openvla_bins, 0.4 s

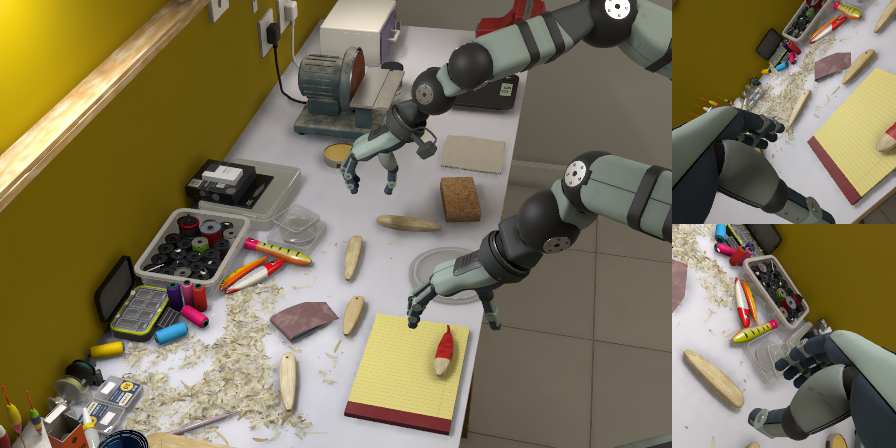R 58 -61 1383, 3 80 60, -98 -8 16, 43, tips 13 12 104, 18 67 105, 3 68 105, -10 67 102. L 153 119 1067, 3 80 60, 97 13 -23, 81, tips 13 10 103, 18 -89 104, 3 -89 105, -11 -90 102. Camera 920, -3 -80 -60

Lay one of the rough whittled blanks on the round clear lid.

104 169 140 128 125 126 138 128 128 128 128 128 128 128 128 128 128 128 128 128 128 128 128 128 128 255 128 128 128 128 128 128 128 128 128 128 128 128
